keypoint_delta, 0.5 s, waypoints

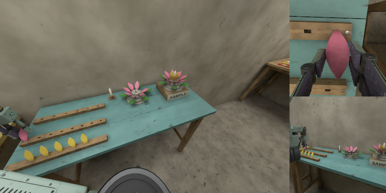R -628 458 256, 0 100 0, -93 0 -37, 37. Base. Camera 1349, 0 65 76, 100 0 0

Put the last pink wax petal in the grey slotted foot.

R509420505496499498503499503
